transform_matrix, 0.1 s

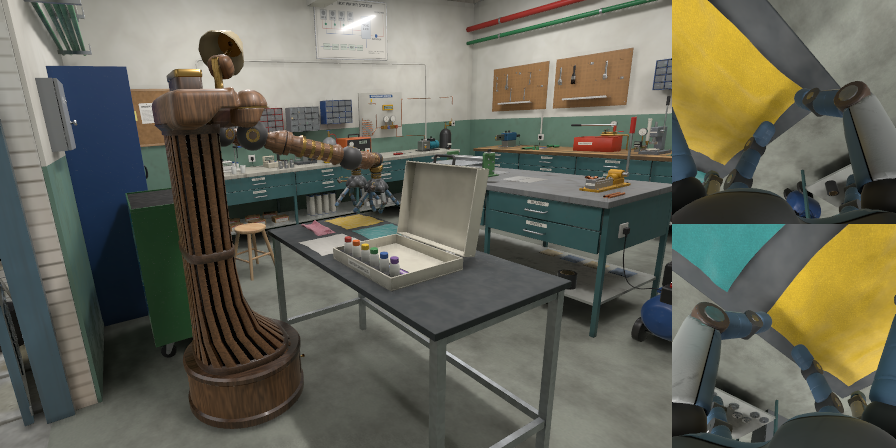R 833 -55 77, 0 0 -100, 1 100 0, 40, tips 0 -32 178, 146 0 158, 0 27 178, -143 0 160. L 832 148 76, 0 0 -100, 1 100 0, 41, tips 0 30 179, 146 0 157, 0 -30 179, -146 0 157. Base. Camera -444 -1877 590, 47 85 -26, 87 -49 -5
right matrix: -1.000 0.011 0.001 0.833 0.011 1.000 0.000 -0.055 -0.001 0.000 -1.000 0.077; gripper: 0.040; thumb: 0.000 -0.032 0.178; index: 0.146 0.000 0.158; middle: 0.000 0.027 0.178; ring: -0.143 0.000 0.160
left matrix: -1.000 0.011 0.002 0.832 0.011 1.000 0.000 0.148 -0.002 0.000 -1.000 0.076; gripper: 0.041; thumb: 0.000 0.030 0.179; index: 0.146 0.000 0.157; middle: 0.000 -0.030 0.179; ring: -0.146 0.000 0.157
base: 0.000 0.000 0.000

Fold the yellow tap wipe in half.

right matrix: -1.000 0.011 0.002 0.838 0.011 1.000 0.000 -0.053 -0.002 0.000 -1.000 0.075; gripper: 0.035; thumb: 0.000 -0.027 0.176; index: 0.144 0.000 0.160; middle: 0.000 0.021 0.175; ring: -0.144 0.000 0.160
left matrix: -1.000 0.011 0.004 0.836 0.011 1.000 0.000 0.145 -0.004 0.000 -1.000 0.074; gripper: 0.040
